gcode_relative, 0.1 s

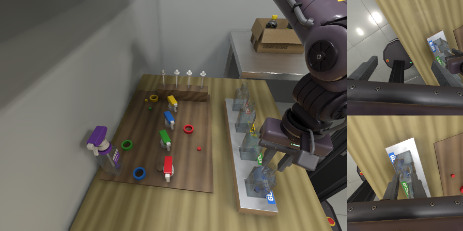R 409 -255 184, 0 0 -100, 35 -94 0, 25. L 441 -50 386, 0 0 -100, 0 -100 0, 110. Base. Camera 723 -284 562, -52 -49 -70, -67 74 -2

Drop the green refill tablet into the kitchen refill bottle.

G4 P0
